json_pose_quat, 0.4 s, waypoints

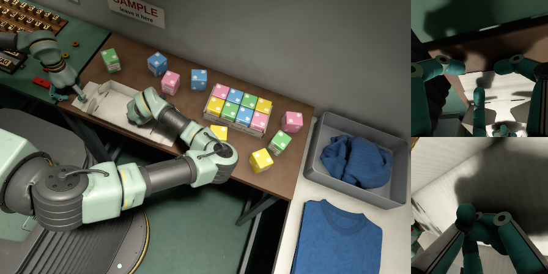R 426 -108 -8, 16 43 -89, -83 -43 -36, 39, tips 0 33 96, -18 -11 120, 16 -23 103. L 405 124 8, -6 -13 -99, 96 28 -9, 44, tips 0 30 133, 26 -15 133, -26 -15 132. Base. Camera 5 -469 907, 44 8 -90, 36 -93 9
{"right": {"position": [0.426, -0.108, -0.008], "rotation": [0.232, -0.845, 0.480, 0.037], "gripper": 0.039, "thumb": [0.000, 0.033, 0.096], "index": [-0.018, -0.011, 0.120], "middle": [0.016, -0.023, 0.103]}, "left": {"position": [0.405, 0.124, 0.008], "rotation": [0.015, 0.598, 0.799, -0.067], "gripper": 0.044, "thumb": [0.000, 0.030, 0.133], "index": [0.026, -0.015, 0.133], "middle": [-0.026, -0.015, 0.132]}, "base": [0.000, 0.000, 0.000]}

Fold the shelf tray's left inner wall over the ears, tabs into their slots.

{"right": {"position": [0.421, -0.108, -0.029], "rotation": [0.227, -0.843, 0.485, 0.046], "gripper": 0.024, "thumb": [0.000, 0.004, 0.132], "index": [0.000, 0.000, 0.030], "middle": [-0.005, -0.001, 0.024]}, "left": {"position": [0.406, 0.116, -0.001], "rotation": [0.013, 0.600, 0.797, -0.064], "middle": [-0.025, -0.015, 0.132]}}
